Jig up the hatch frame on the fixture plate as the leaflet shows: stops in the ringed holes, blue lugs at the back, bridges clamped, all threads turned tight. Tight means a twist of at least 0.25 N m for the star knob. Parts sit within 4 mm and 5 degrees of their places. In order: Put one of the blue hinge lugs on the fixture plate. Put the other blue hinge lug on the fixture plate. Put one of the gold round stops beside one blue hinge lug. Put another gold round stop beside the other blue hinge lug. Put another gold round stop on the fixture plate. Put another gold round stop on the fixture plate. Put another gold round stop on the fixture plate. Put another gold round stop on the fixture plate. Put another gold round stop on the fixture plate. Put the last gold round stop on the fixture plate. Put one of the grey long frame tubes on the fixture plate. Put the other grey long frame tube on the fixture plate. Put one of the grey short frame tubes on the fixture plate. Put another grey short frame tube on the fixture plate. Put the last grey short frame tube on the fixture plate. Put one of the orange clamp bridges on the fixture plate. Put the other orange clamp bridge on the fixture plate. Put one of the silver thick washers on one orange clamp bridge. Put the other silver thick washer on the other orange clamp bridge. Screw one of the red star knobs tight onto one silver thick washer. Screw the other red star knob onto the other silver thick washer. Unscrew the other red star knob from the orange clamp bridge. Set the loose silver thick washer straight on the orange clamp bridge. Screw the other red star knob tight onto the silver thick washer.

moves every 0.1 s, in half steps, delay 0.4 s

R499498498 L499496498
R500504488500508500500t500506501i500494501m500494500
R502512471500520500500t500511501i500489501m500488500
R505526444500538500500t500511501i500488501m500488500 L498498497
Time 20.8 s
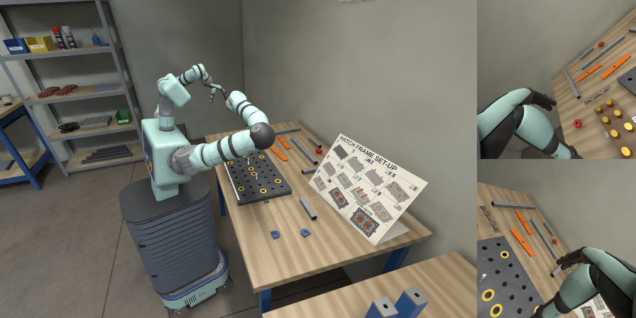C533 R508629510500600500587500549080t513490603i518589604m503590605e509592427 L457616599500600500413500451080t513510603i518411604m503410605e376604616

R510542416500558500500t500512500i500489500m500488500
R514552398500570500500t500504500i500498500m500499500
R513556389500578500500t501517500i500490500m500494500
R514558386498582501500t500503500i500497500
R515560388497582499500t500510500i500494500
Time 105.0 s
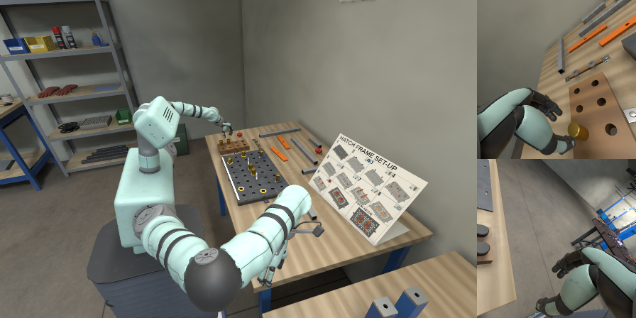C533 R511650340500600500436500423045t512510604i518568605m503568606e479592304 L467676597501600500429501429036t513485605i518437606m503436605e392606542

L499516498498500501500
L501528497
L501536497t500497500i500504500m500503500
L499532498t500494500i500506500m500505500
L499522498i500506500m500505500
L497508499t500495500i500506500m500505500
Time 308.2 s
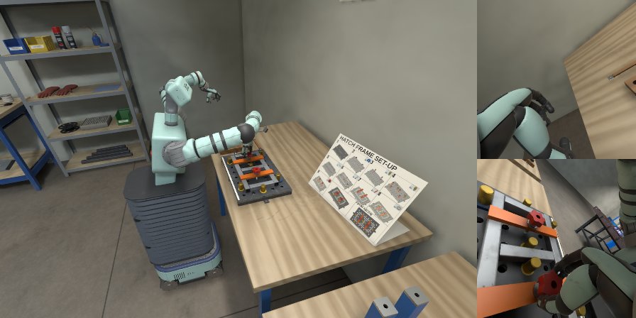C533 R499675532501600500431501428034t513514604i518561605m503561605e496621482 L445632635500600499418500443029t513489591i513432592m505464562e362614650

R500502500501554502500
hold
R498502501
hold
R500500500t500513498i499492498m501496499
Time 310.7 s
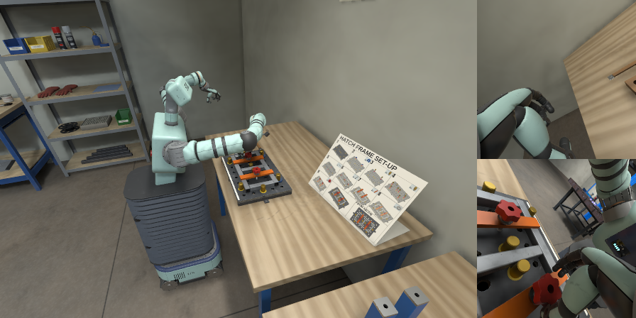C533 R498676529499600500426500433055t504502603i518570605m503570605e497622477 L446633636500600499418499443029t513489591i513432592m505464562e362614650

R456498507500462500500t495510500
R468498532498460501500t492508500e496492546
R493500548498460501500t488500500
R520502548498462501500t488492500
R542502534500462500500t492485501
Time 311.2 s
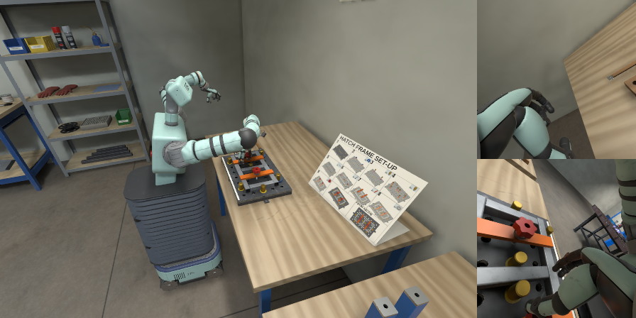C533 R493675521500600501452501412048t526510604i518570605m503570605e496616473 L446632635500600500418500443029t513489591i513432592m505464562e361615650

R553502512500462500500t498482501
R556500489501464497500t505486501
R545498470501464497500t508493501
R526496456502464499500t510499501
R503498452502464499500t508504501
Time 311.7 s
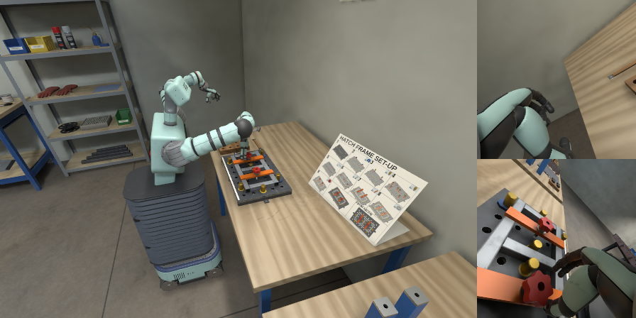C533 R498676530499600499487499401050t502507603i518570605m503570605e493611485 L445633636500600499418499443029t513489591i513432592m505464562e362614650

R479498459499464498500t502508500
R463498475500462500500t496510500
R455498502500462500500t489509501
R458500528498462501500t483502501
R479500549498460501500t486491501
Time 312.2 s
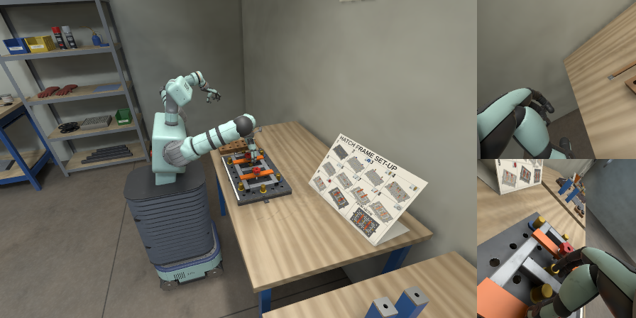C533 R504676521500600500520500402059t526499604i518570605m503570605e492605476 L446632635500600499418499443029t513489591i513432592m505464562e362615650

R505502557500460500500t490485500
R528502549500462500500t497483500
R544500533500464500500t504487500e501506511
R553498512502464499500t508494501
R549498489502464499500t510500501
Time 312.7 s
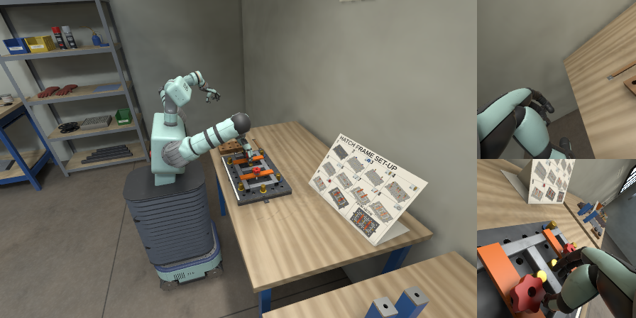C533 R498676527500600500553500415044t504514603i518570605m503570605e490603481 L445632635500600499418500443029t513489591i513432592m505464562e362615650

R534500467502464499500t507505501
R515500457502462499500t502509501
R486500460502462499500t495510500
R461500472500462500500t489509501
R447500496500462500500t486500500
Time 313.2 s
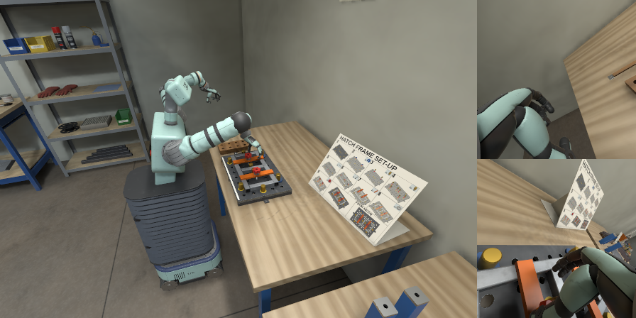C533 R511676529500600499579499438060t519498604i518570605m503570605e491602476 L445633636500600499418499443029t513489591i513432592m505464562e362614650

R448500525500462500500t488491500
R454500549500462500500t493487500
R468500553500468500500t497488500
R483500530501482502500t501491500
R492498507t504499501
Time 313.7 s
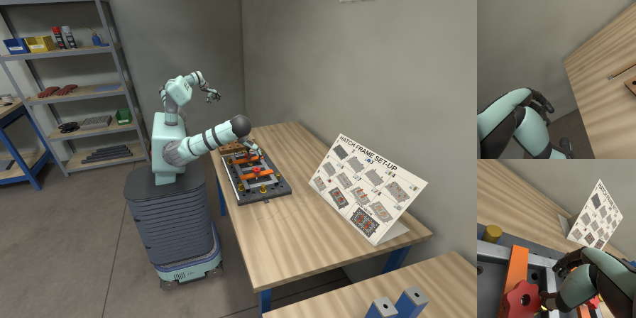C533 R503676525500600499595500468041t511516604i518570605m503570605e490600467 L445632634500600500418500443029t513489591i513432592m505464562e361614650

Rt505502501
hold
hold
hold
R498498501
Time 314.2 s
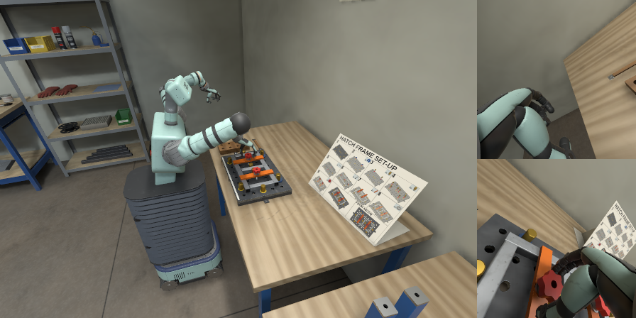C533 R499676533500600499599500483052t511505604i518570605m503570605e490600471 L446632635500600499418499443029t513489591i513432592m505464562e362614650

Rt500501500
hold
hold
R501498497502544499500
R502498496502588499500t500502500i500497500m501497500
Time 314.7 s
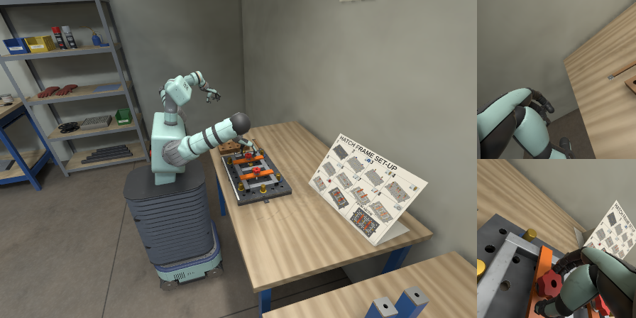C533 R499676533500600499599500483050t512507605i518570605m503570605e490600471 L445632635500600499418499443029t513489591i513432592m505464562e361614650

R501496497500600500500t500505500i500495500m501495500e501518564
R499496498499596498500i500495500
R496498498499558498500t500504500i500495500m500495500
R498498497500518500500t500504500i500495500m500495500
Rt500504500i500495500m500495500
R498496497500500500500t500499500i500495500m500495500
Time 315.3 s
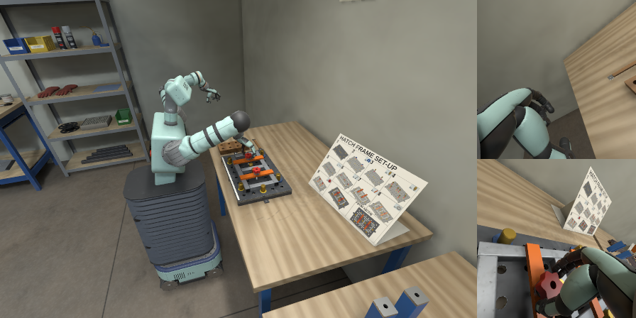C533 R499676533500600500571500429044t513510605i518567605m504567605e490603483 L445633636500600499418499443029t513489591i513432592m505464562e362614650

Rt500501500i500499500m499500500
R497498499500506500500t501514498i499493499m500497499
R497498499500536500500t502527493i499485496m500493497
R499498498500570500500t503533489i499479493m500489496
R499498498500584500500t503531490
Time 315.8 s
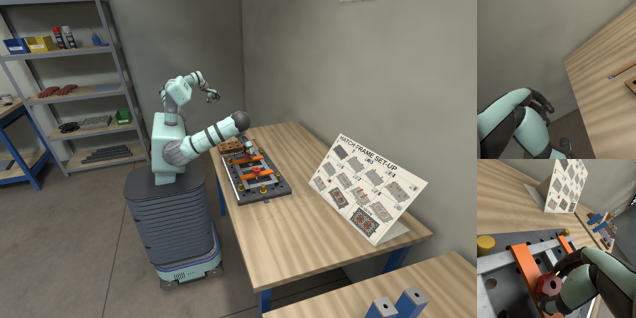C533 R499676532500600500557500418038t513512605i518562606m504562606e490603484 L445632635500600499418499443029t513489591i513432592m505464562e362614650

R498498497500586500500t503532489i499478493m501487496e510536510
R498496497500586500500m501486496
R496498498500586500500
R496498498500586500500
R497498499500586500500e517556474
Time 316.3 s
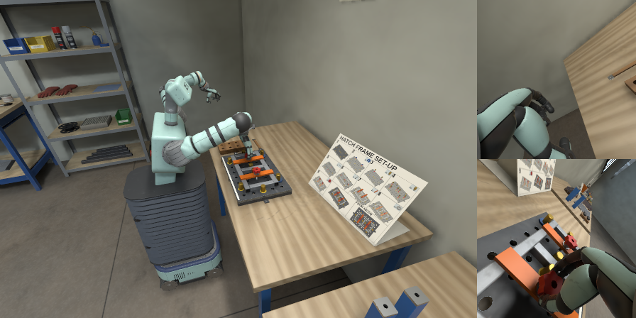C533 R499676533500600500509500400033t512516604i518562605m503562605e492609488 L445632635500600499418499443029t513489591i513432592m505464562e362614650

R497498499502586499500
R497498499502586499500t508531489i497478493
R497498502500586500500
R497498502500580500500
R499498503502550499500t513531490m499484495e502552471
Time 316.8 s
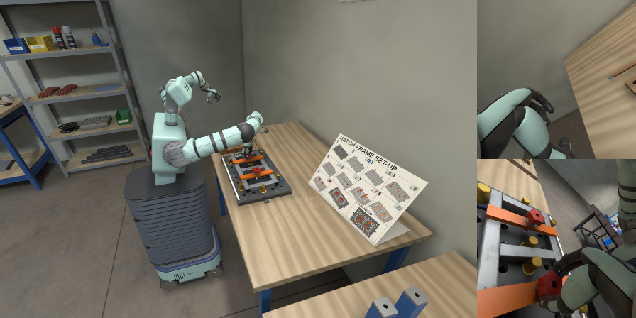C533 R500676532500600499432500426033t509516604i520561605m504563606e496622482 L446632635500600499418499443029t513489591i513432592m505464562e362615650

R498496505502520499500t516531490
Rt518531489
Rt519532489
Rt514525493i497484495m500488496
Rt505508499i498495499m500496499
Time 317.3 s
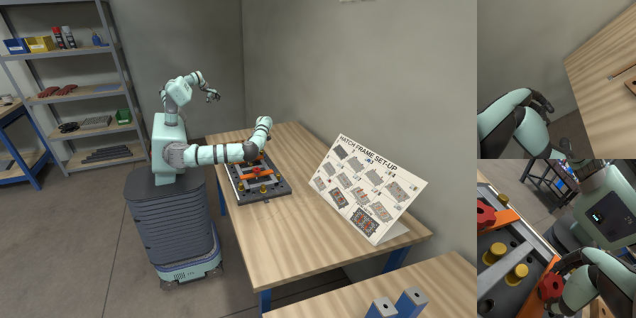C533 R499676531499600499402499479032t503517603i520559605m504564606e498636472 L445632635500600500418500443029t513489591i513432592m505464562e361614650

Rt499499500i499500500m500501500
Rt499499500i499501500m500501500
Rt500498500i499501500m500502500
R499498503t500498500i499501500m500502500
Rt501494500i499503500m500505500
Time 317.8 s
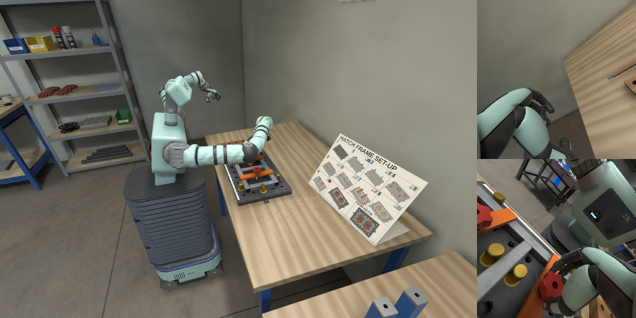C533 R499676532499600499402499480034t504516603i521561605m504564606e498636472 L445632635500600499418499443029t513489591i513432592m505464562e362614650

Rt505492500i498508499m500507499
R498496497t506494501i498508500m500505500
R498486497t506497501i498505500m500501500
R498470497t504499501m500501500
R495448496t503494500i499505500m500506500
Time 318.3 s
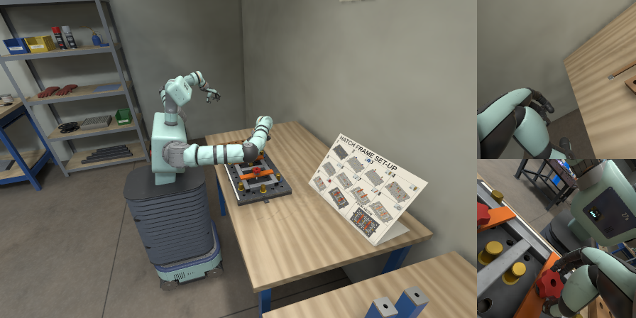C533 R499676533500600499402500481045t505510604i520567605m504569606e498636473 L445632636500600499418499443029t513489591i513432592m505464562e361614650

R489430493t502488500i499511500m500512500
R474422478
R458420462
R442420450
R434420443
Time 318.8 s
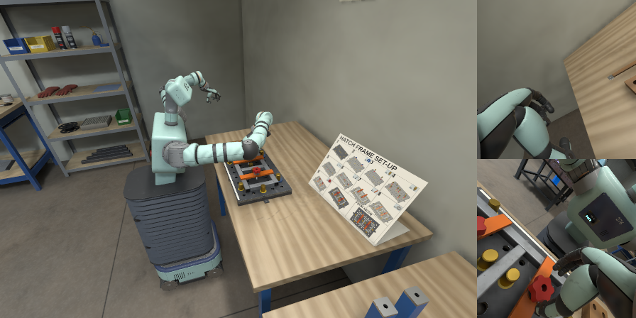C533 R499666532500600500402500481062t512502605i518577606m504577606e498630472 L445632635500600499418499443029t513489591i513432592m505464562e361614650

R431424443500500500500e490474450
R435432447e489474456
R451448459
R469466474
R483484487
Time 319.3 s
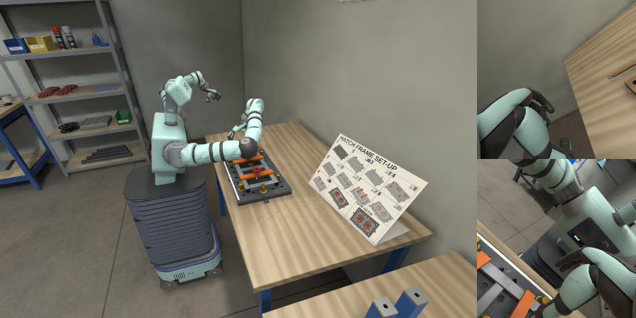C533 R484644519502600500402502481075t512495604i517583606m504583606e496622459 L445632635500600499418499443029t513489591i513432592m505464562e362615650

R493494495501500502500
hold
hold
hold
hold
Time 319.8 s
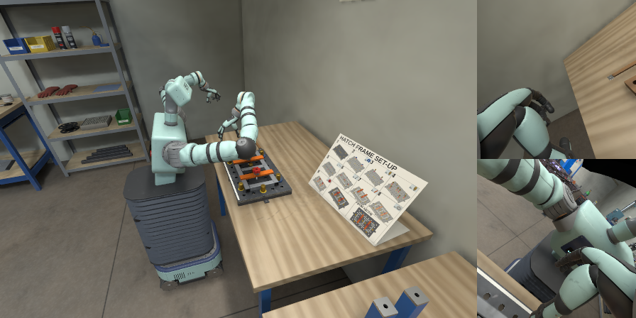C533 R476637513501600500402501481075t512495604i517583606m504583606e494620454 L445632635500600499418499443029t513489591i513432592m505464562e362615650

hold
hold
hold
hold
hold
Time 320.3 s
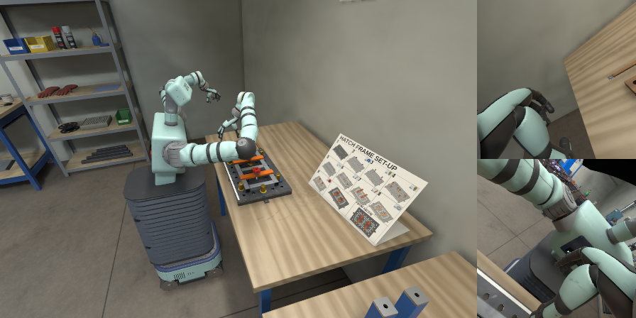C533 R476637513501600501402501481075t512495604i517583606m504583606e494620454 L445632635500600499418499443029t513489591i513432592m505464562e362615650

hold
hold
hold
hold
hold
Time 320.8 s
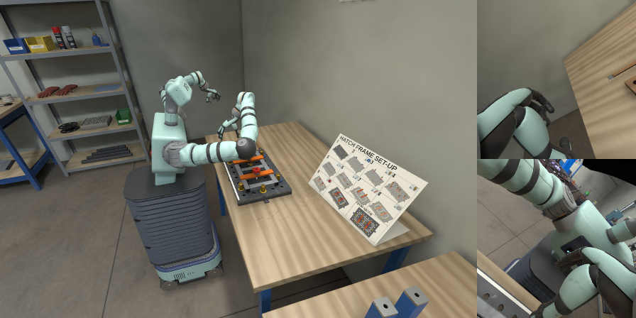C533 R476637513501600501402501481075t512495604i517583606m504583606e494620454 L445632635500600499418499443029t513489591i513432592m505464562e362615650

done
